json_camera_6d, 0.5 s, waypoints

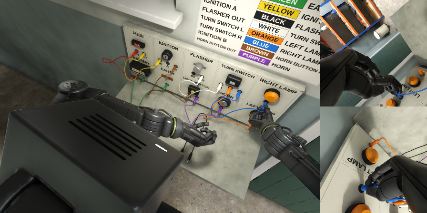R 382 7 761, 30 -82 48, -28 40 87, 0, tips 10 32 104, 20 43 105, 4 47 105, -9 36 47, -18 35 43. L 163 75 690, 79 -34 50, -51 -83 24, 22, tips 12 -22 105, 20 -56 105, 5 -56 105, -9 -34 55, -18 -33 50. Base. Camera 868, -1 -54 -84
{"right": {"position": [0.382, 0.007, 0.761], "rotation": [0.911, 0.398, 0.106, -0.277, 0.402, 0.873], "gripper": 0.000, "thumb": [0.010, 0.032, 0.104], "index": [0.020, 0.043, 0.105], "middle": [0.004, 0.047, 0.105], "ring": [-0.009, 0.036, 0.047], "little": [-0.018, 0.035, 0.043]}, "left": {"position": [0.163, 0.075, 0.690], "rotation": [-0.333, 0.446, 0.830, -0.508, -0.827, 0.241], "gripper": 0.022, "thumb": [0.012, -0.022, 0.105], "index": [0.020, -0.056, 0.105], "middle": [0.005, -0.056, 0.105], "ring": [-0.009, -0.034, 0.055], "little": [-0.018, -0.033, 0.050]}, "base": [0.000, 0.000, 0.000]}

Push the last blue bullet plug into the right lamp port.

{"right": {"position": [0.389, -0.003, 0.768], "rotation": [0.911, 0.399, 0.105, -0.277, 0.402, 0.873], "gripper": 0.000, "thumb": [0.015, 0.049, 0.098], "index": [0.018, 0.035, 0.102], "middle": [0.005, 0.036, 0.099], "ring": [-0.009, 0.036, 0.047], "little": [-0.018, 0.035, 0.043]}, "left": {"position": [0.163, 0.075, 0.691], "rotation": [-0.333, 0.447, 0.830, -0.507, -0.827, 0.242], "gripper": 0.021, "thumb": [0.012, -0.022, 0.105], "index": [0.020, -0.055, 0.105], "middle": [0.005, -0.056, 0.105], "ring": [-0.009, -0.034, 0.054], "little": [-0.018, -0.032, 0.050]}, "base": [0.000, 0.000, 0.000]}
